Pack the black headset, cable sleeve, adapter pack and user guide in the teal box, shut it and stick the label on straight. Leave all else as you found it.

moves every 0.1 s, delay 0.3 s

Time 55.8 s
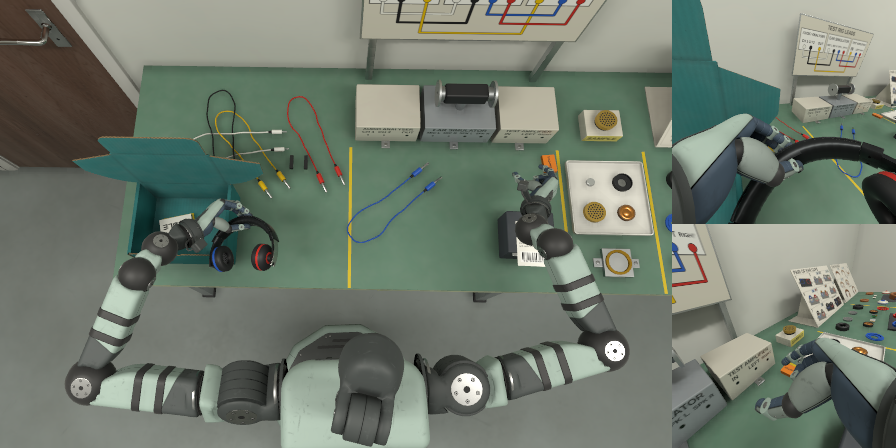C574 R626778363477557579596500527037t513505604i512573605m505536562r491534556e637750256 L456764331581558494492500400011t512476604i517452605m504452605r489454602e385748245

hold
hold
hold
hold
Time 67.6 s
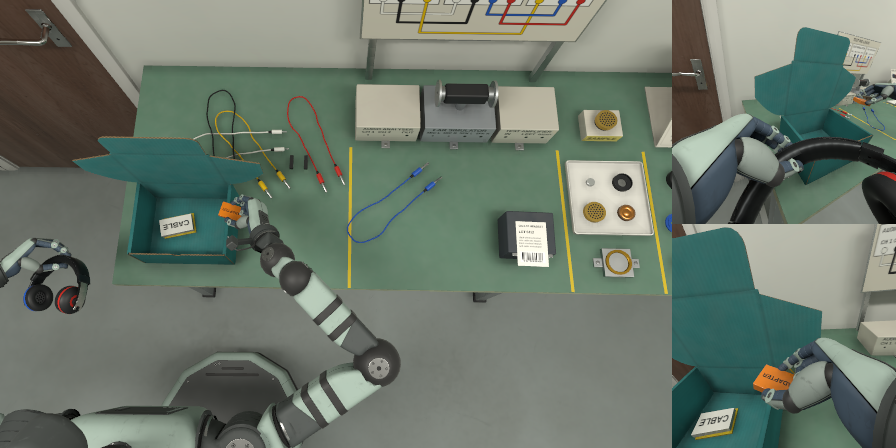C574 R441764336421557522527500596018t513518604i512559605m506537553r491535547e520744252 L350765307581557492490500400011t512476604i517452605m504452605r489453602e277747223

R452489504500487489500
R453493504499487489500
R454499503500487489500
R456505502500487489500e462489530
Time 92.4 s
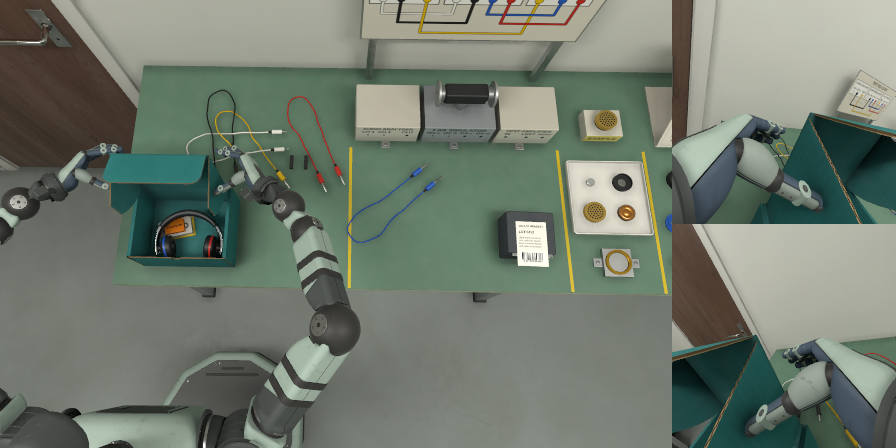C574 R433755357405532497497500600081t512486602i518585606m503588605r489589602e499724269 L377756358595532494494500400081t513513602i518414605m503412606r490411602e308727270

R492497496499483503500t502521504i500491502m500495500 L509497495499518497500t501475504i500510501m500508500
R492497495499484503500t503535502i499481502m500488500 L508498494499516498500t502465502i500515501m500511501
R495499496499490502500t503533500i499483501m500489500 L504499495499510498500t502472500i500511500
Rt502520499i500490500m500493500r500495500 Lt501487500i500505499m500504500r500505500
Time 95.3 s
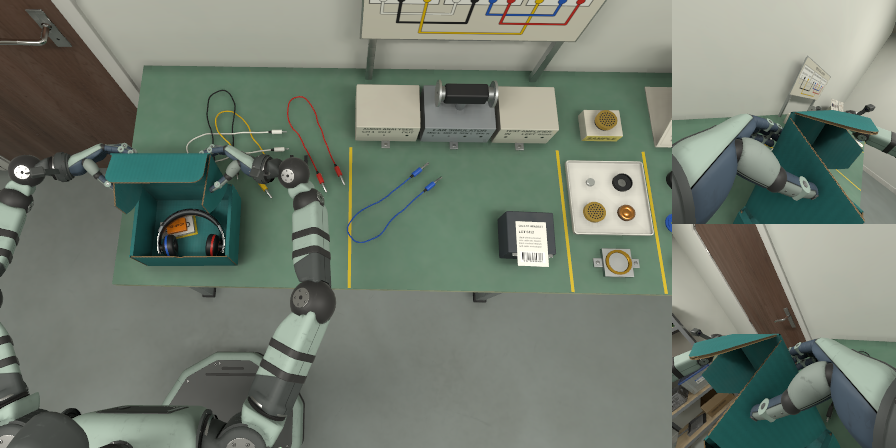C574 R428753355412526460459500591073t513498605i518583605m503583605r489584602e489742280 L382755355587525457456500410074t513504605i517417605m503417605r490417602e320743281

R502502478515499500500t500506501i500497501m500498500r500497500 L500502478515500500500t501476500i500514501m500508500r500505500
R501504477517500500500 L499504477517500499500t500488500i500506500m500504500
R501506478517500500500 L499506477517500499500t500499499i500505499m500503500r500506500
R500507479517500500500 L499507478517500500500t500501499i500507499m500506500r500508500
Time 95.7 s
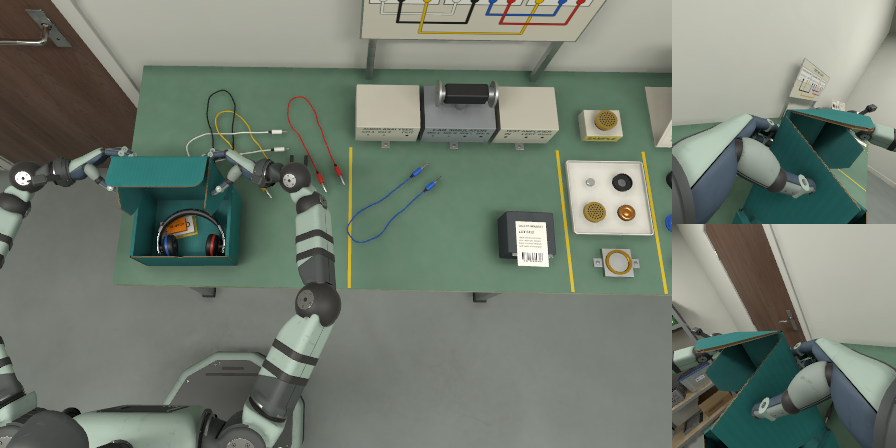C574 R429754351413530462458490590067t513502606i518580606m503581605r489578602e494738276 L382756351587530462457509410057t513493606i517424606m503422605r490421602e313737277

R500508480517500500500 L499508479517500500500r500509500
R500508482517500500500t500501500 L499509481517500500500r500507500
R500510483517500500500 L499511482517500500500t500495500i500506500m500503500r500505500
R500511484517500500500t500502500 L499512483517500500500
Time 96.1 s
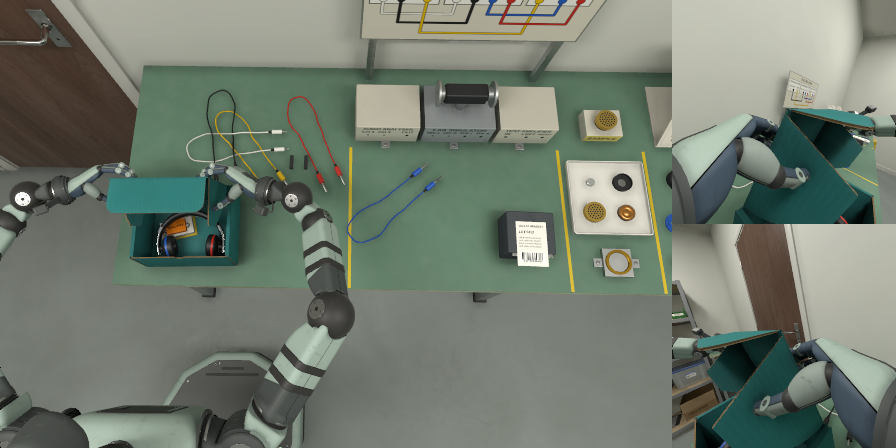C574 R429757343412539471458468585065t513503606i518580606m503580605r489577602e500732271 L382759343588538471458532415048t513489605i517427605m503428605r490428602e308733271

R501512484516500500500 L498513484517500500500
R501512485516500500500t500503500 L498514485516500500500t499498500i500505500
R501513486517500500500t500503500i500498500 L498515486516500500500t499500500i500504500m500501500
R500514487517500500500t500502500 L498515487517500500500i500503500
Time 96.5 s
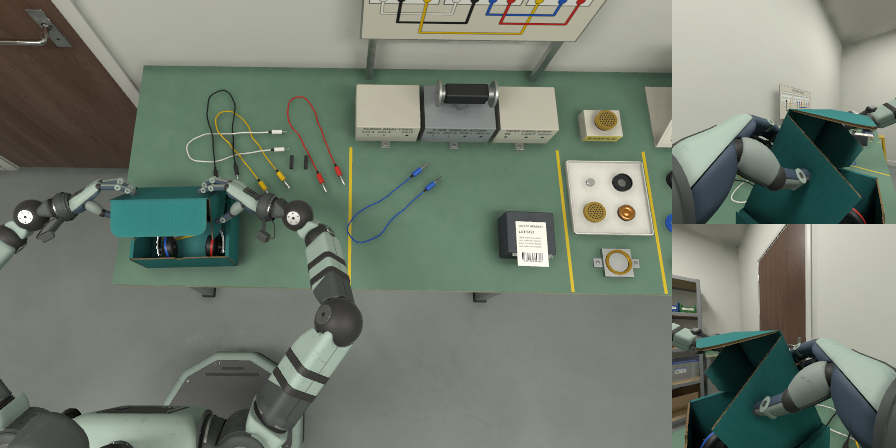C574 R430762337412545481458449575065t513502606i518579606m503580605r489577602e502732269 L382763336588544481458552426047t514488605i518428605m503430605r490434602e304732269

R500514488516500500500t500503500m500499500 L499515489516500500500t499501500
R499509492510500500500t500502500r500499500 L500510493510500500500
Ri500498500 L500504496i500502500
Rt501502500m500499500
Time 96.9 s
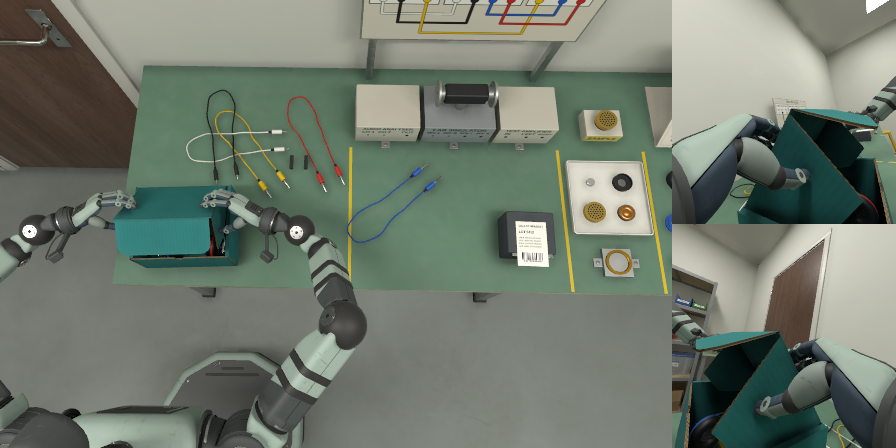C574 R430768332412548493458432560064t512503606i518579606m503580605r489577602e504734269 L381769331588548493458568440047t514489605i518428605m503430606r490434602e303735268

Rt501504500i500498500r500499500
Rt501506500i500497500m500498500
Rt501503500i500498500r500499500 Lt500500499
Rt501503500i500498500r500498500
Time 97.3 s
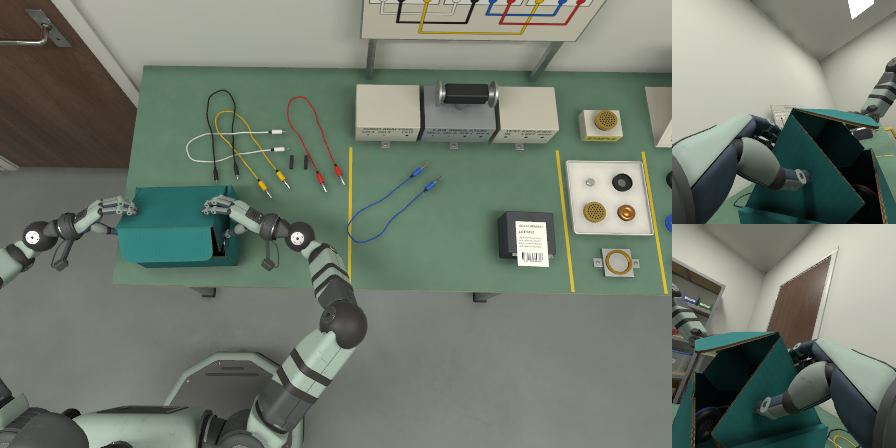C574 R430770331412548496458429556063t512503605i518578606m503579605r489576602e504735269 L381771330588548495458572444048t513490605i518428605m503430606r490434602e303736268

R499499498t500503500i500497500m500498500
Rr500498500
hold
Rt501504500i500497500r500498500
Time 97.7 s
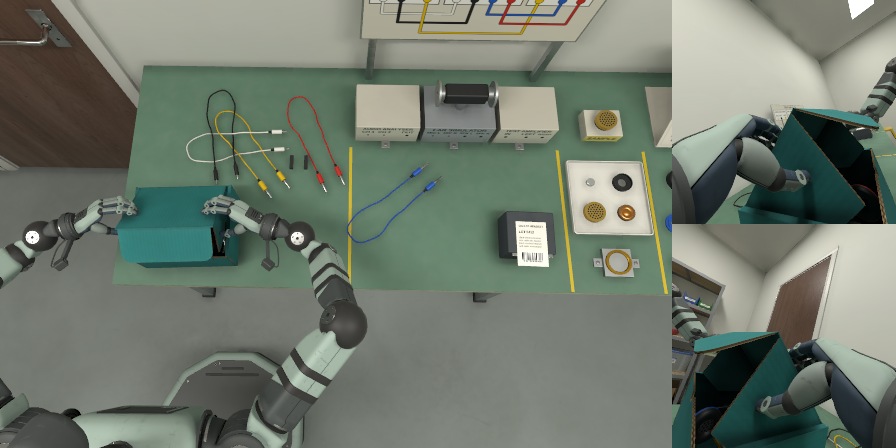C574 R430770331412548496458429556060t512505605i518577606m504577605r490574602e504735269 L381771330588548495458571444048t513490604i518428605m503430606r490434602e303736268

Rm500499500
R500500499500499498500t501503500r500500501 L498499500t500500501i500501500
R501502500500497495500t501498500i500501500m500502500r500504500 L493498500t500499500i500499500
R501503502498496493500t501493500i500503500m500504500r500507500 L481496500t500501500m500499500r500499500
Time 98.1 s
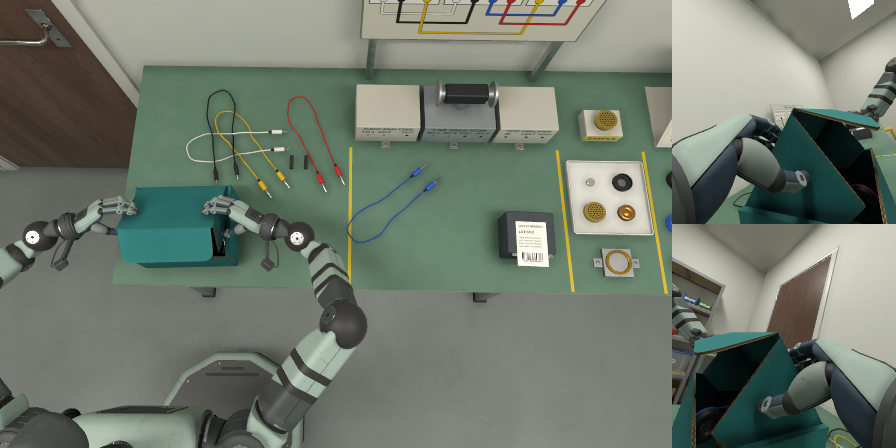C574 R430770331412548496458429556058t512506605i518576606m504576605r490572602e504735269 L381771330588548495458571444049t513491604i518429605m503430606r490434602e303736268

R501504502494497492500t500489500i500506500m500507500r500510500 L467494500500500500500i500498500m500498500r500498500
R500503502491499492500t500493499i500502500m500503500r500505500 L469488496497498501500t500504500i500497500m500496500r500495500
R500503502490499493500t500494499i500504500m500504500r500505500 L485479487493494502500t500507500i500494500m500494500r500489500
R501502502491498493500t500496499i500504500m500504500r500504500 L504469479490491502500t499509500i500491500m500491500r500487500
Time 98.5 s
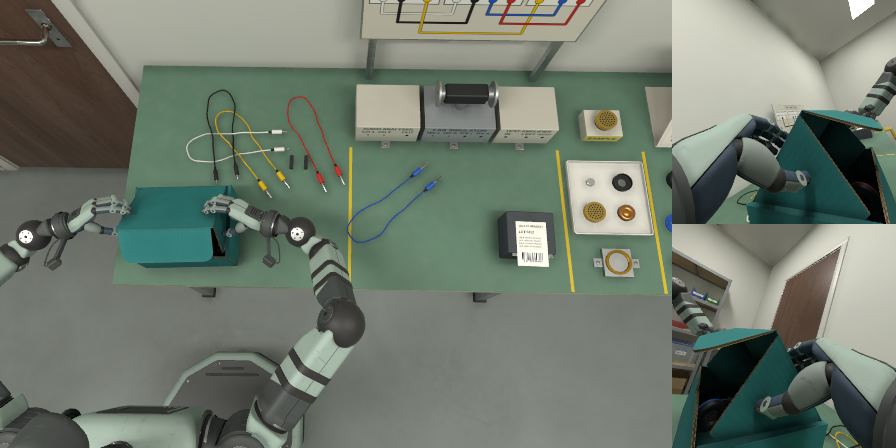C574 R431772332418556489449437558071t513498605i518582605m504581605r490581603e502733269 L371770331588548495458571443051t513492604i518427605m503429605r490433602e300736266

R503502503491498493500t500494499i499505499m500507500r500506500 L516463475487489503500t499511500i500489500m500490500r500487500
R503502504490497492500t500497500m500504500r500504500 L522462474486489504500t500511500i500489499m500489500r500488500
R502502505490497493500t500496499i500503499m499505500r500505500 L523462473486489504500t500510499m500489500
R501501504493498494500m499504499 L523463473486489504500r500493500
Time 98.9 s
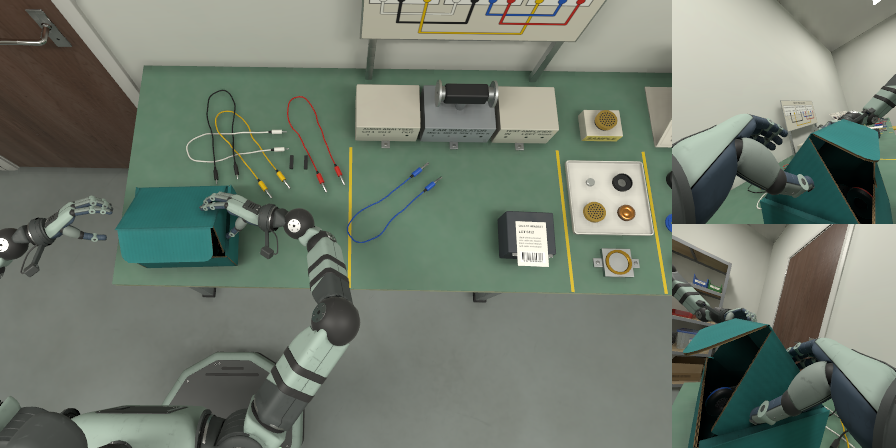C574 R431772333424561480442449564081t513493604i518587605m504586605r489585603e500730270 L372759324587550498463561430068t513500604i518418606m503421606r490421602e295723253

R500501501496499497500 L523462473485488504500t500503499
Rm500501500 L523465474486488504500
Rm500499501 L523469475486489504500e506482474
Rm500498501r500499500 L523474478486489505500e497497486
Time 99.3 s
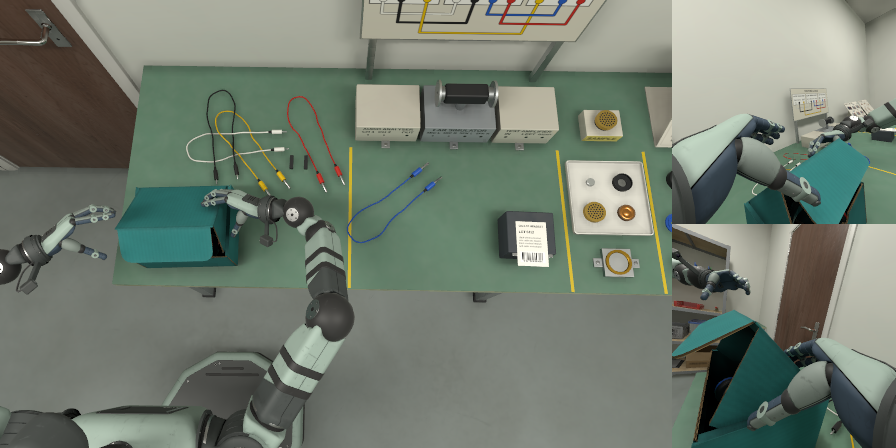C574 R432773335429565471437461567081t512490603i518590604m503592605r490591602e497730272 L382744314584555501473543414081t513510603i518412605m503410606r490411602e297707238

Ri500498501 L520477480486488506500e500498494
Rm500497500 L519483482487488506500e512488498
Rm500497500 L521487483487489507500e520481500
Rm500497500 L521492485487489508500e526477502
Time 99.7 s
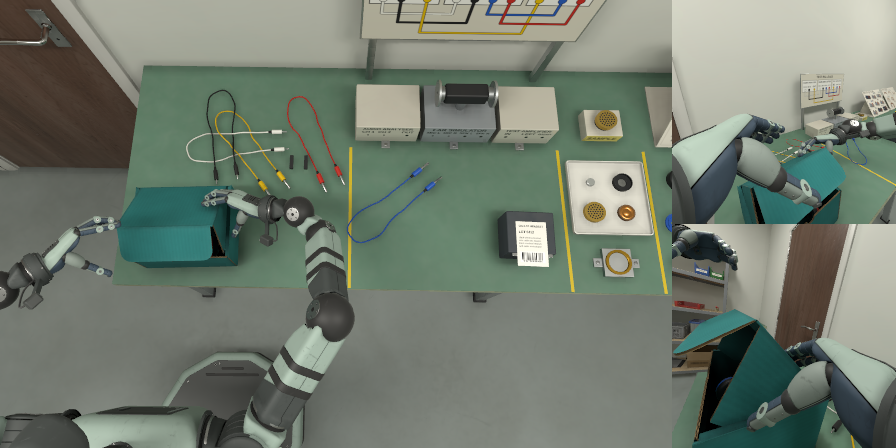C574 R432773334429564471437461567081t513490603i518590604m503592605r490591602e498730272 L391733305579561503486523404081t513510603i518412605m503410606r490410602e298702230

Rr500499500 L521497486487489508500e531476502
Rm500497501 L520502487487489508500e534477504
Rm500496501 L520506489487489509500e535480507
Ri499498501 L520510492488490509500e537483512
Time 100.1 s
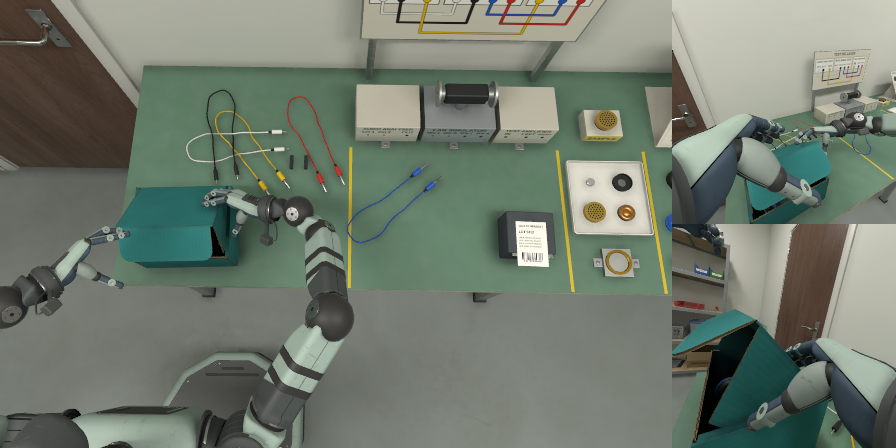C574 R432773335429564471437460567081t512489603i518590604m503591605r490590602e497730272 L399730299571570503501504400081t513510603i518412605m503410606r490410602e308693229

L520515493488490510500e538487516
Rm501496501 L519517494488490510500e540489518
L519518495488490510500e541493519
Rm500496501 L519518495487491510500e543496520
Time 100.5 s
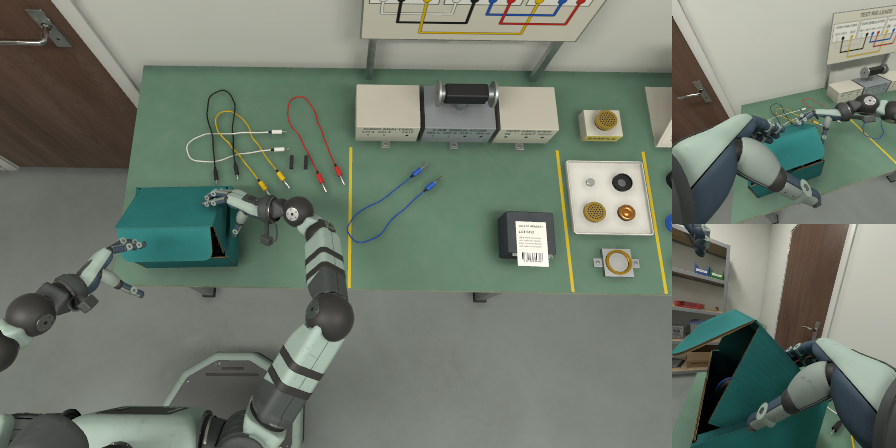C574 R432773334429564471437460567081t512489603i518589604m503591605r490590602e497730272 L407734295561579500517487402081t513510603i518412605m503410606r490410602e323686233

L519519495487491511500e544499521
Rm500495501 L519519495488491511500e546500518
L519520495488490510500
L519519495488490510500
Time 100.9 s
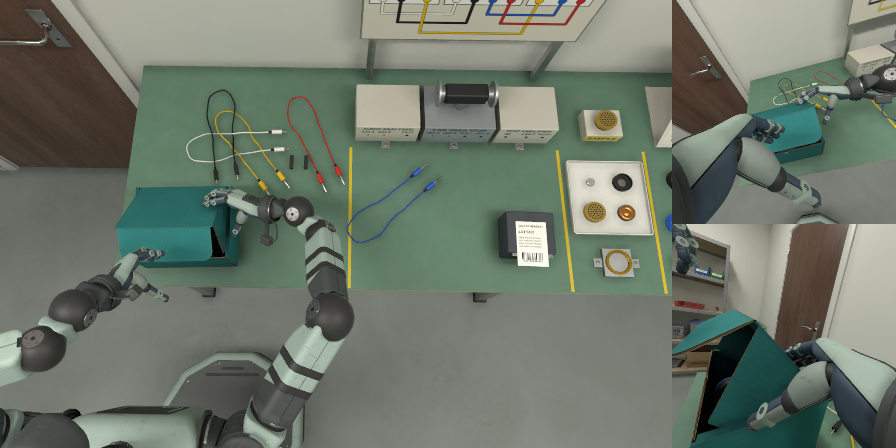C574 R432773335429564471437460567081t512490603i517589604m504590605r490590602e497730272 L415742294549587492533473410081t513510603i518412605m503410606r490410602e340684241

Ri500499500 L518519495488490511500
L514515496491493508500
Rm499495500 L506507497495496504500
L500501498
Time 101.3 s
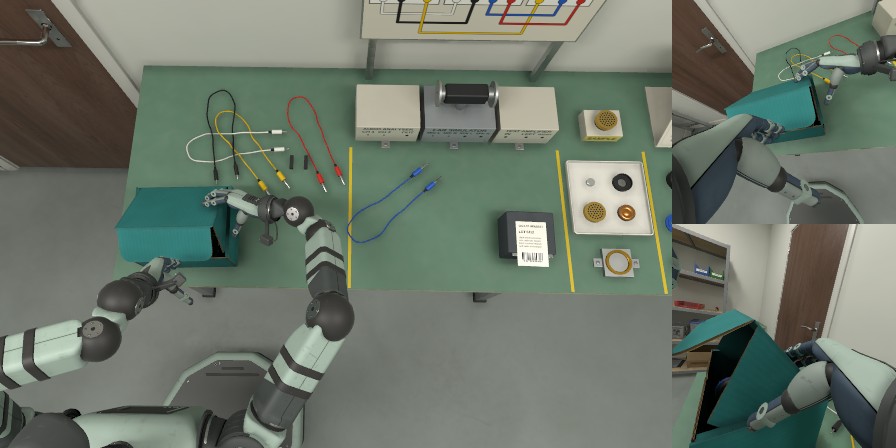C574 R432773335429564471437460567081t512489603i517589604m504590605r490590602e498730272 L423751292537591483551465421081t513510603i518412605m503410606r490410602e360685245

hold
R499499498
Rm499497501
Ri500501500 Li500499500
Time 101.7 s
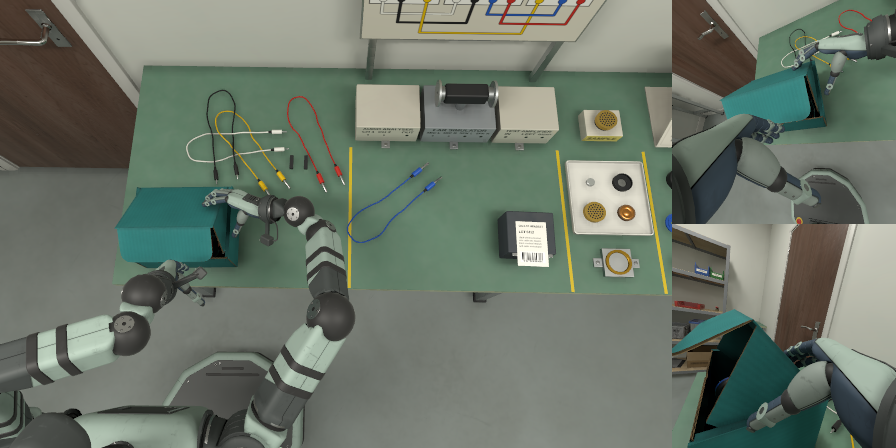C574 R432773334429564471437460567081t512489603i517588604m504589605r490590602e497730272 L424753291534592480555463425081t513510603i518412605m503410606r490410602e365686245

Lt514496501i500494498m500498499
Lt539469498i502483491m500489497r499494498
Lt550443484i503476485m500473490r498487495
Rm500497501 Lt535423467i504474480m500470487r497477487
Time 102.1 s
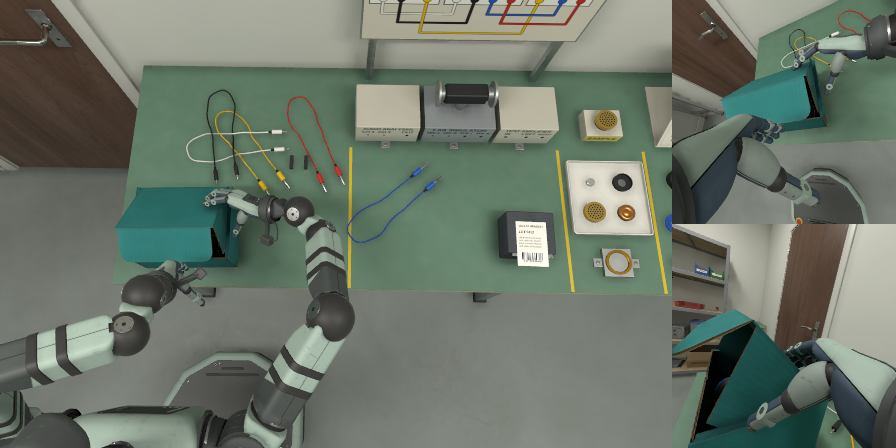C574 R432773334429564471437460567081t512489603i517590604m503589605r490590602e498730272 L425753291534592480555463425081t519509604i518409603m503409605r490410602e366686245

Lt502427461i503479482m500477488r497478486
Li502490489m501488491
Lt481476486i501497497m501492493r498492493
Lt490494499i501501501m500503502
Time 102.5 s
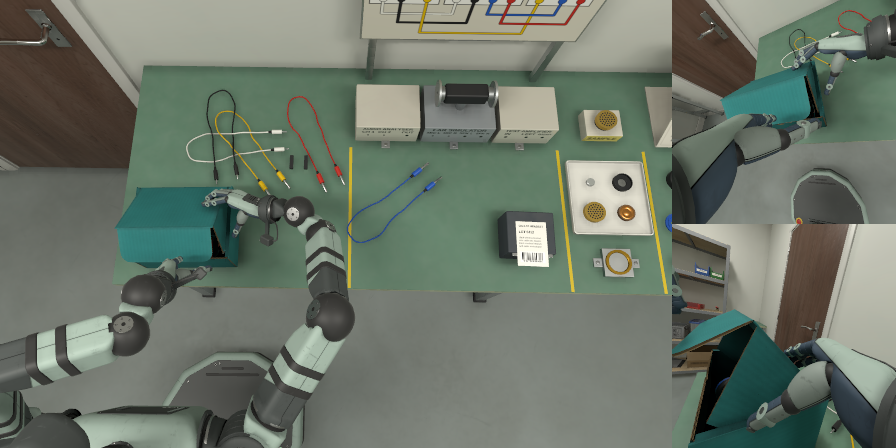C574 R432773334429564471437460567081t512489603i517589604m503589605r490590602e498730272 L425753291534592480555463425035t563428570i522383585m503378592r487386590e365686245

Lt493504507i501509508m500543517r501520512
Lt491512513i502515512m500584501r504566510
Lt484516513i502521514m501583466r506585479
Lt482514509i501514509m501552451r505564454
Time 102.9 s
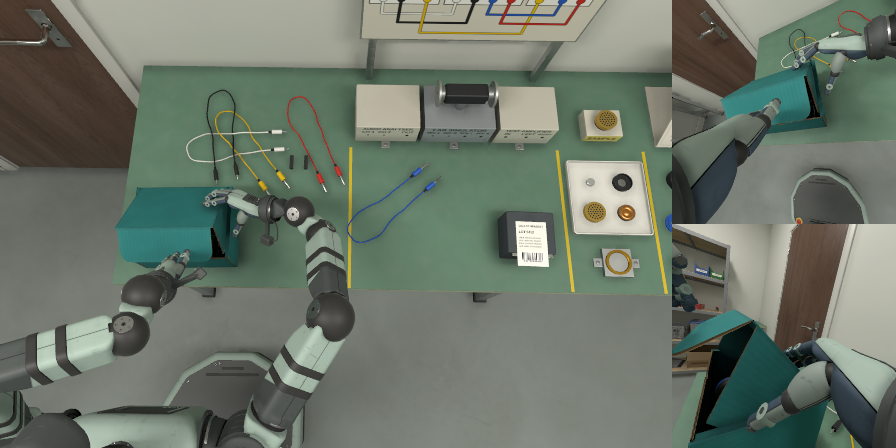C574 R432773334429564471437460567081t512489603i517589604m503589606r490590602e498730272 L424753291534592480555463425019t548416566i523384587m504384596r486385588e365686245

Rm500497500 Lt486510506i500510505m501516464r503526452
Lt494504501i500506503m500502487
Lt498502501m500500494
L498501502t500501499m500499496
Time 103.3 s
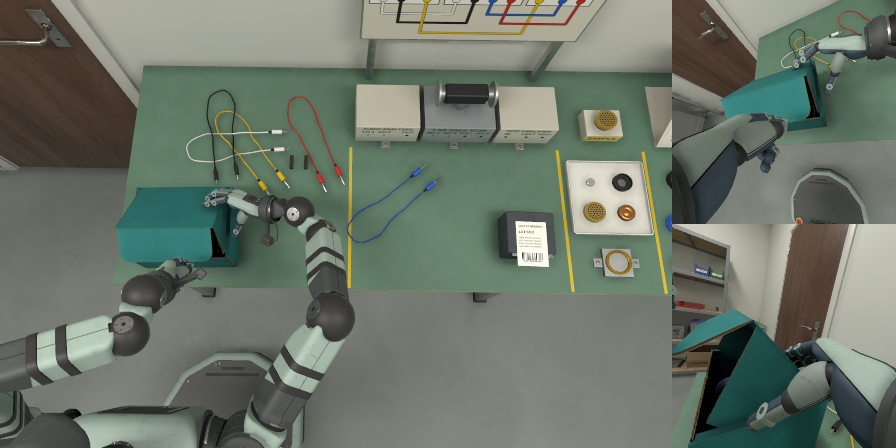C574 R432773334429564471437460567081t512489603i517589604m503589605r490590602e498730272 L424753291534592480555463425000t529432579i524403600m504467560r492469558e365686245

R498499498 L497507515
R497499498500501499500 L497514526501501499500
R498501497m499498500 L497522521t500501500
R498502496500500500500 L498526508
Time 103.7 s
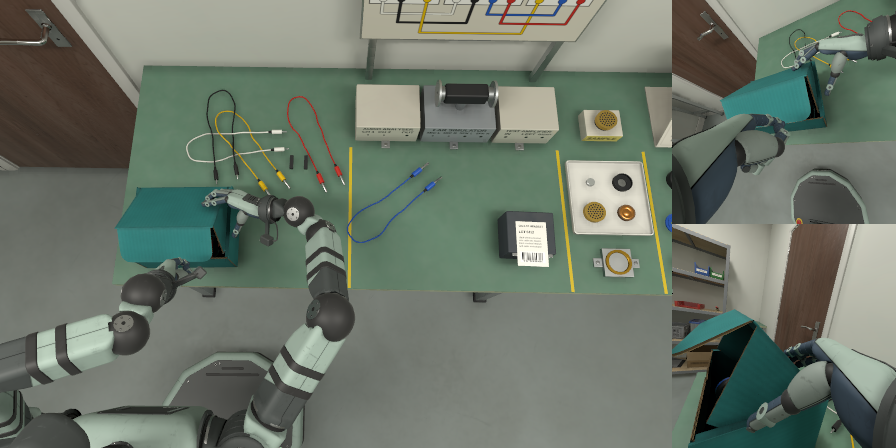C574 R432773334429564471437460567081t512489603i517589604m503589605r490590602e498730272 L424754293534592480555463425000t528434579i524407602m504466554r492468549e366687246

L498523501
R499500497m500499501 L499518502i500499499
L499513506
L499511510
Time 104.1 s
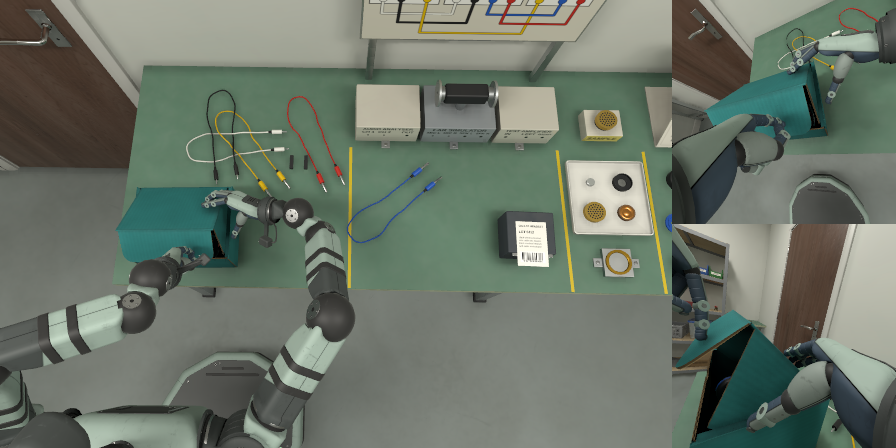C574 R432774334429565472437461567081t512489603i517589604m503589605r490590602e498729271 L424763299535592480553463424000t528434579i525408602m505466554r492468549e366690253

L499508512
L498506511
L498503507
Li500498499
